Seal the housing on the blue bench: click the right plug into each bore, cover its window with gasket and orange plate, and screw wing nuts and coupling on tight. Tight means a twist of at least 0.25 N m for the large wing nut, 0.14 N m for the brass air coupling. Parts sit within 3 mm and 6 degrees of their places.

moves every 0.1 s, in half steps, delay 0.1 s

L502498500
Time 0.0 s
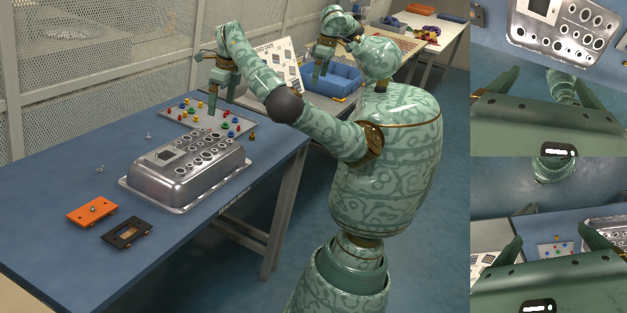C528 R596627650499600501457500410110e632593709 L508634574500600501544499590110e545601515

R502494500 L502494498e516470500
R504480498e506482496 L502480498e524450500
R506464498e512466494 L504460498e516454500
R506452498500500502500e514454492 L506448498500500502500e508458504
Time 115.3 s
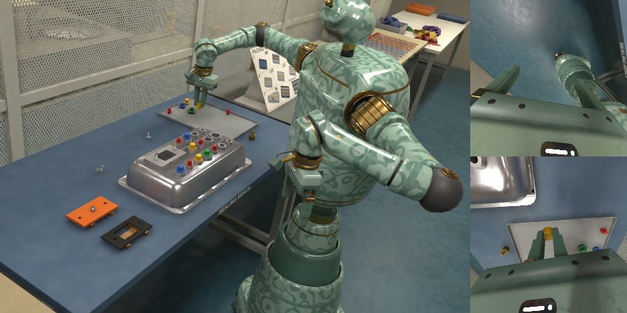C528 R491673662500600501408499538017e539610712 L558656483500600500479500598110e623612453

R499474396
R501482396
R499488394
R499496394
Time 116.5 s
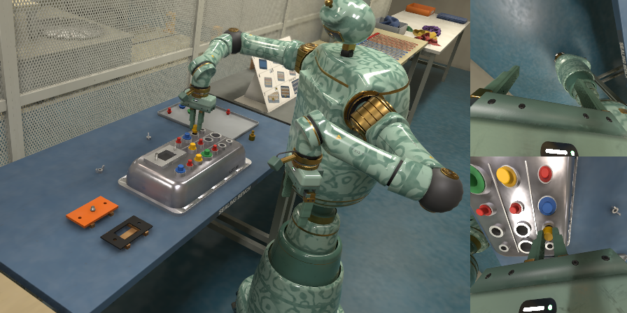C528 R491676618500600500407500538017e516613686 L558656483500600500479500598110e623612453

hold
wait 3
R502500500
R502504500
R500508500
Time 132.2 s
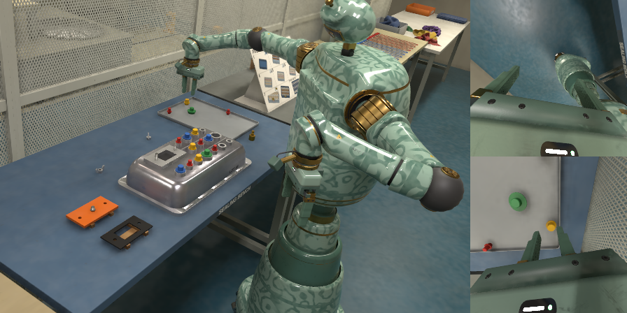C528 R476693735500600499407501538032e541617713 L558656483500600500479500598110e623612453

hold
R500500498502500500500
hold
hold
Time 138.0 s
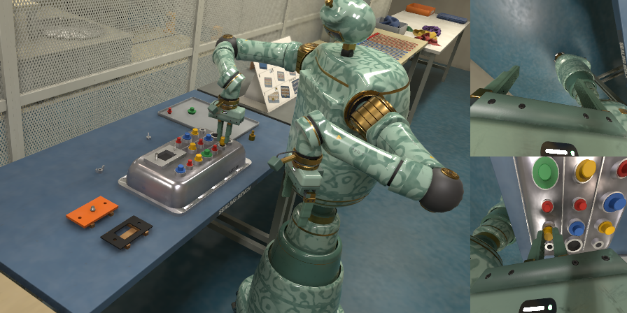C528 R515677603500600500407500538017e511617675 L558656483500600500479500598110e623612453

R500512500
R502510500
R502510500
R500512500
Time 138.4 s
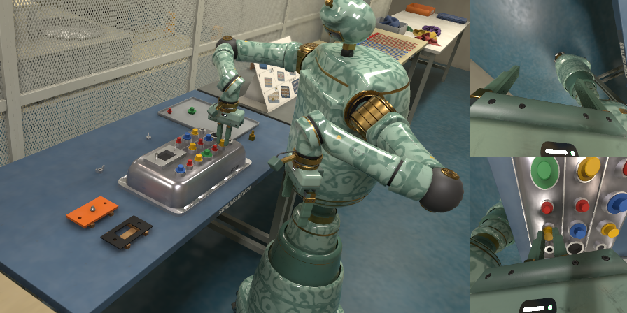C528 R515679603500600500407500538017e511618675 L558656483500600500479500598110e623612453

R500516500
R500520500
R500526500
R498500500500500500500
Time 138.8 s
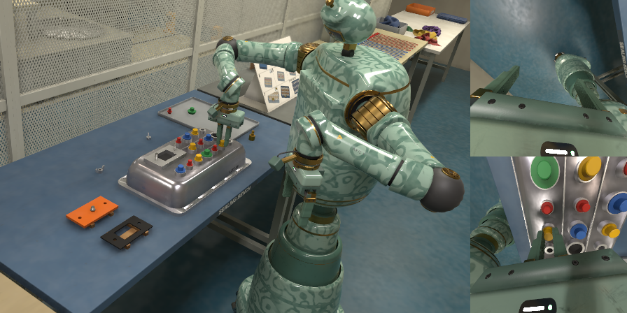C528 R515680603500600500407500538017e511619675 L558656483500600500479500598110e623612453

R500500500
hold
hold
hold
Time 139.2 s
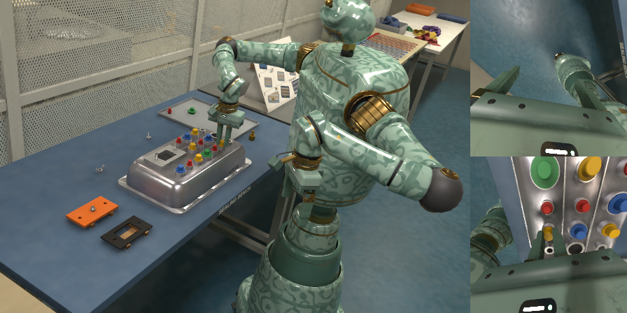C528 R515680603499600500407500538016e511619675 L558656483500600500479500598110e623612453

hold
hold
R500498500
R500496500
hold
hold
R500498500500500500512
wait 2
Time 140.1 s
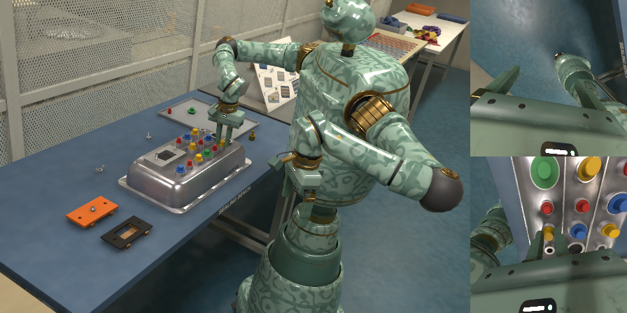C528 R515679603499600500407499538029e511618675 L558656483500600500479500598110e623612453

R502494502
R500472504
R494450512
R478456542
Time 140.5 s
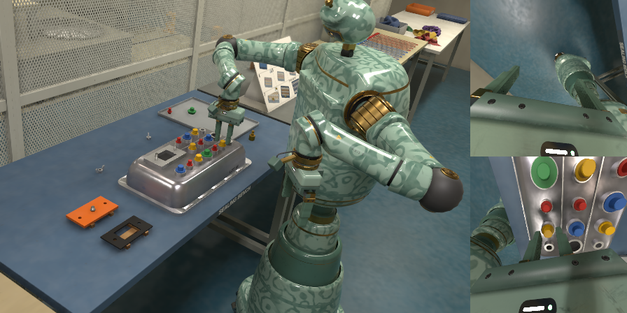C528 R515674604499600500407499538029e511615677 L558656483500600500479500598110e623612453

R461474574500500498497
R449490596
R445498600
R447500598
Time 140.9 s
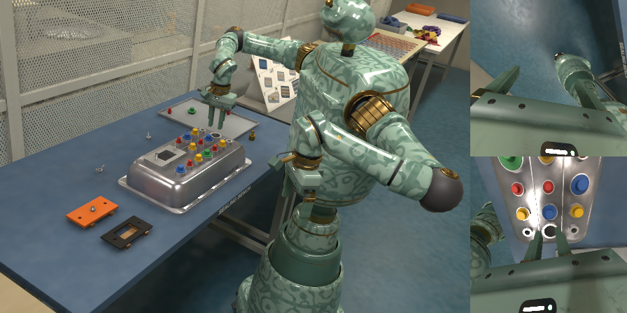C528 R505671622500600499407501538026e520611693 L558656483500600500479500598110e623612453

R447502598
R447504600
R447506600
R447512600
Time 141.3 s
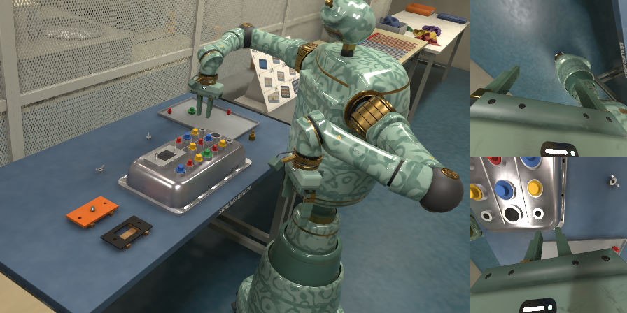C528 R493671643501600499407501538026e530610705 L558656483500600500479500598110e623612453

R447520598
R449526598502500502500
R449528598
R449528598
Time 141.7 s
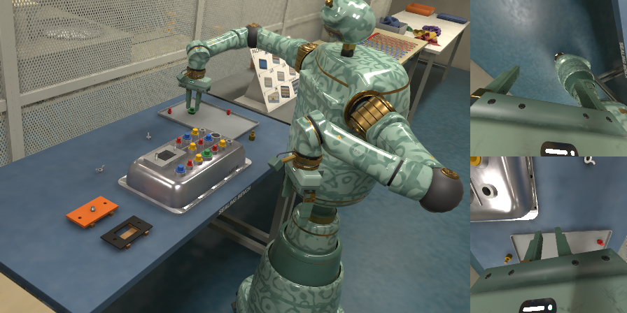C528 R482676664500600500407500538026e537611710 L558656483500600500479500598110e623612453

R449530596
R447530596
R447530596
R449530596
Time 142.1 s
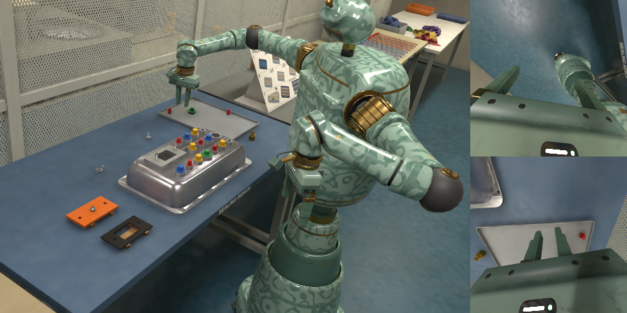C528 R471683684501600499407501538026e537613710 L558656483500600500479500598110e623612453

R449530594
R451532588
R457536574502500502500
R470542550
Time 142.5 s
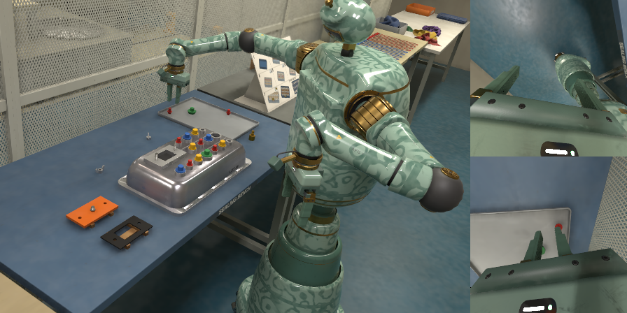C528 R461689702501600499407501538026e531617705 L558656483500600500479500598110e623612453

R486542522
R496526504
R498510500
hold
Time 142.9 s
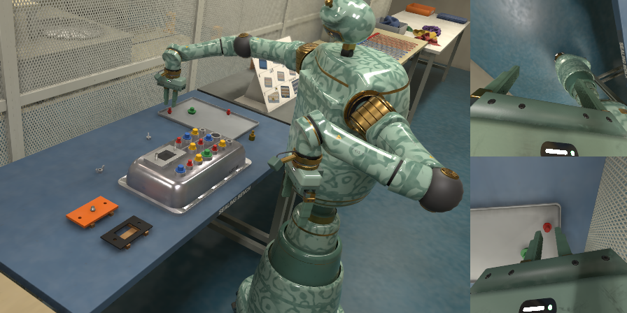C528 R459695706500600500407500538026e529620702 L558656483500600500479500598110e623612453

R500500498
R502500498500500500491
R504506498
R504514498
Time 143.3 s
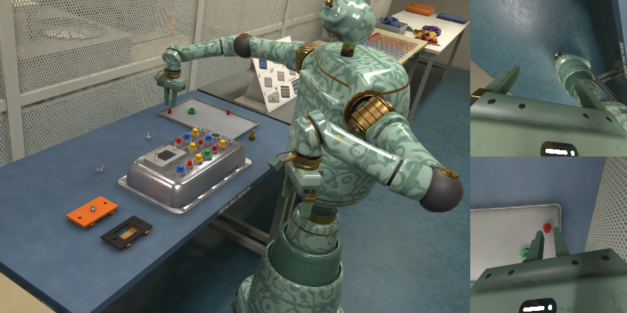C528 R459696705500600500407500538017e529620703 L558656483500600500479500598110e623612453

R504518498
R502518498
R500516500
R500514500
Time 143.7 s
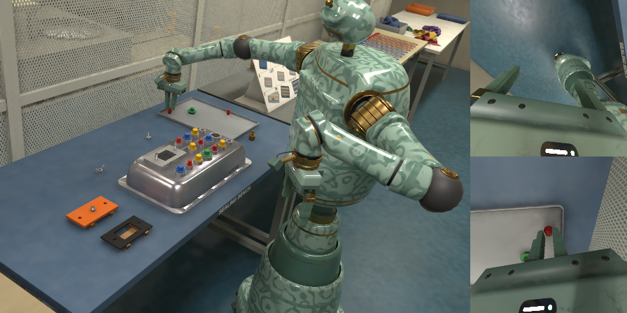C528 R460700705500600500407500538017e529622702 L558656483500600500479500598110e623612453

R500510500
R500508500
R502506500
hold
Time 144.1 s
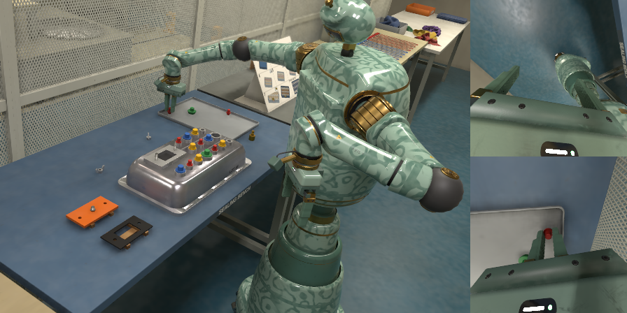C528 R459701705500600500407500538017e528623701 L558656483500600500479500598110e623612453

hold
R502504500500500500484
hold
hold
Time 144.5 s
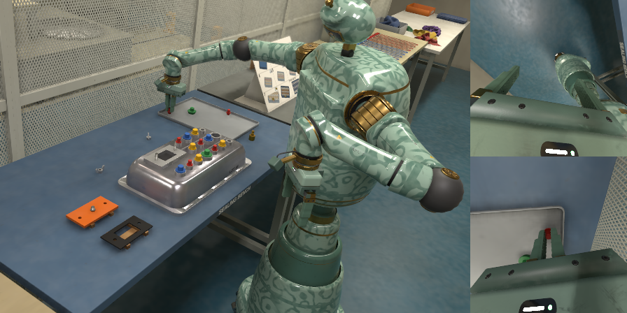C528 R459701705499600500407499538011e528623701 L558656483500600500479500598110e623612453

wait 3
R502478498
R506452490
R520438462
R533444432
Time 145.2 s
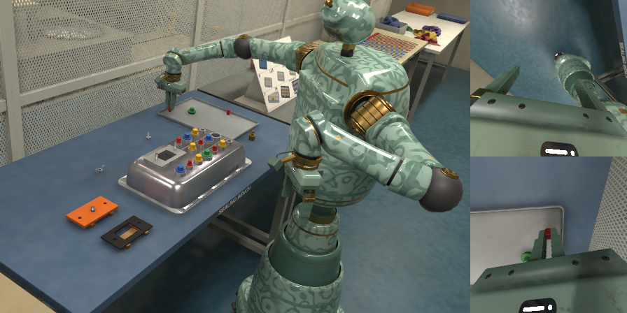C528 R460697704499600500407499538011e530620703 L558656483500600500479500598110e623612453

R543452414
R545458406e518474518
R547460404
R547460400
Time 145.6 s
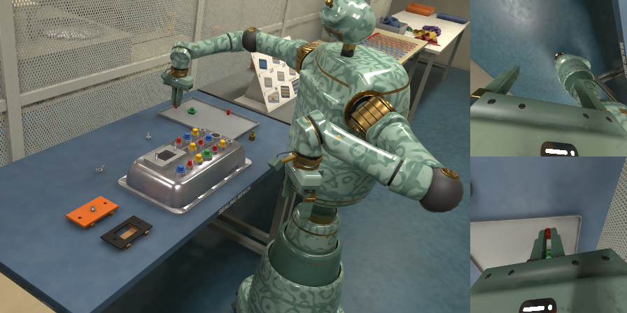C528 R469685685499600501407499538011e536613710 L558656483500600500479500598110e623612453

R547462402
R547462402
R547460400498500498500
R547460400
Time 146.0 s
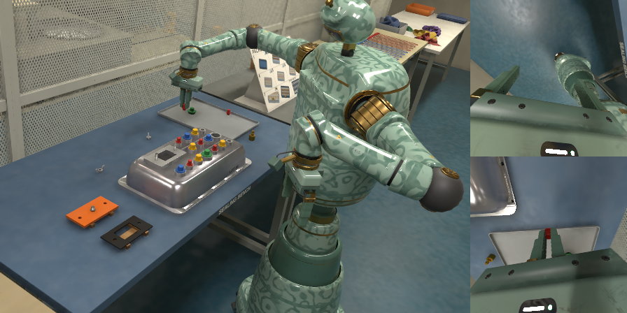C528 R479677665499600501407499538011e535611709 L558656483500600500479500598110e623612453

R547462402
R547464402
R549474398
R547488400
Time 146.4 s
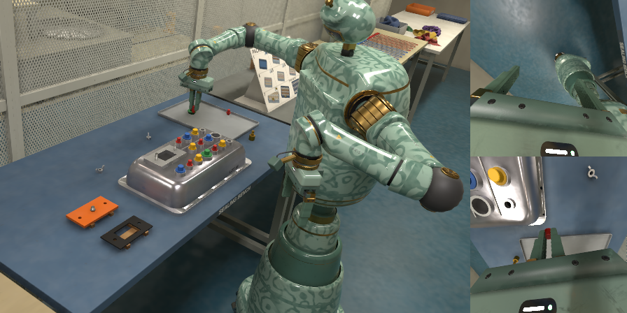C528 R488670647499600500407499538011e531610706 L558656483500600500479500598110e623612453

R539506416
R529522440e470508464
R518534468
R506536490
